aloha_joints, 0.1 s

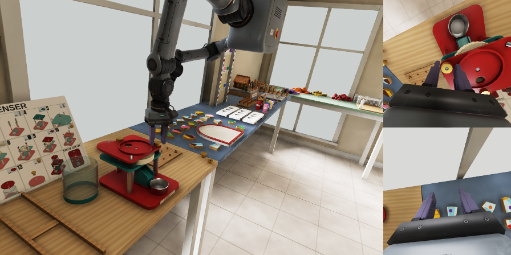R joints 53 -1 -86 74 -61 -67 -38, 486 95 198, 55 -3 -84, 1 -100 4, 57. L joints -14 105 -64 111 -12 -5 65, 119 570 170, -1 0 -100, 54 84 -1, 35. Torso joints 766. Base. Camera -370 1253 550, 43 -83 -35, -86 -50 12
[-0.251, 1.837, -1.111, 1.931, -0.209, -0.096, 1.143, 0.37, 0.925, -0.026, -1.500, 1.289, -1.058, -1.176, -0.665, 0.61, 0.766, 0.000, 0.000, 0.000]

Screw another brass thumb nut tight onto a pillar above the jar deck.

[-0.191, 1.830, -1.156, 1.930, -0.224, -0.090, 1.602, 0.37, 0.925, -0.026, -1.500, 1.289, -1.058, -1.176, -0.665, 0.61, 0.766, 0.000, 0.000, 0.000]
